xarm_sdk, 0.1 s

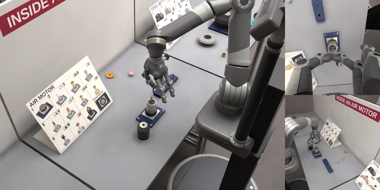R 415 114 200, -1 1 -100, -99 16 1, 0, tips 0 -13 158, 30 95 176, 0 7 160, -30 94 176. Base. Camera -190 1100 1311, 40 -58 -71, -82 -57 1
arm.set_servo_cartesian([415.5, 114.1, 200.2, 179.5, 0.6, -99.3])
arm.set_gripper_position(0)
arm.move_thumb(0.0, -12.5, 157.9)
arm.move_index(30.3, 94.6, 176.2)
arm.move_middle(0.0, 6.6, 160.2)
arm.move_ring(-30.3, 94.0, 176.0)
base.move(0.0, 0.0, 0.0)

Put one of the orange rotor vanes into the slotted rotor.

arm.set_servo_cartesian([414.7, 117.3, 180.2, 179.9, 0.9, -89.8])
arm.move_thumb(0.0, -7.7, 154.8)
arm.move_index(30.3, 94.7, 176.2)
arm.move_middle(0.0, -0.4, 157.2)
arm.move_ring(-30.3, 94.0, 175.9)
